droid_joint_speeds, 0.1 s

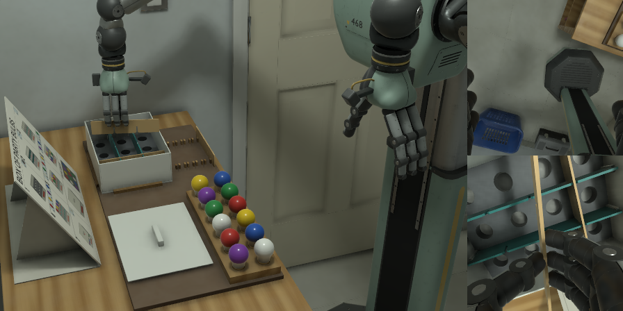R joints 84 69 -106 71 -65 10 32, 508 -557 156, 6 10 -99, 46 88 12, 0, tips 0 -8 143, 23 7 146, 0 7 146, -23 7 146. L joints 151 55 -130 130 -81 32 -115, 395 295 447, 0 0 -100, 0 -100 0, 126, tips 0 76 145, 23 -74 147, 0 -74 147, -23 -74 147. Torso joints 872. Base. Camera 1145 987 1014, -47 -72 -51, -84 55 0

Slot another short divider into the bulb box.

[-0.20, -0.08, -0.02, -0.23, 0.23, 0.21, -0.27, 1.00, 0.000, 0.000, 0.000, 0.000, 0.000, 0.000, 0.000, 0.000, 0.000, 0.000, 0.000, 0.000, 0.00, 0.00, 0.00, 0.00, 0.00, 0.00, 0.00, 0.00, 0.000, 0.000, 0.000, 0.000, 0.000, 0.000, 0.000, 0.000, 0.000, 0.000, 0.000, 0.000, 0.000, 0.000, 0.000, 0.00]
